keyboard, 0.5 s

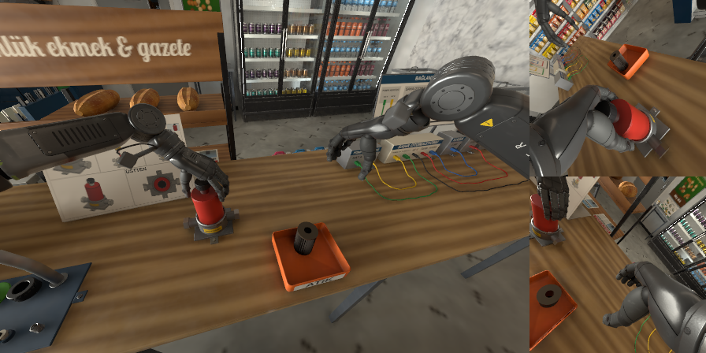R 208 257 356, 0 100 0, -54 0 84, 75, tips 15 2 125, 21 92 125, 4 92 126, -13 92 122, -28 94 108. L -160 362 348, -1 100 0, -100 -1 8, 84, tips 16 3 125, 21 -96 125, 4 -96 125, -13 -96 122, -28 -97 106. Base. Camera 500, 1 64 77, 100 -2 0

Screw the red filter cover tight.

L> d2 s1 q47
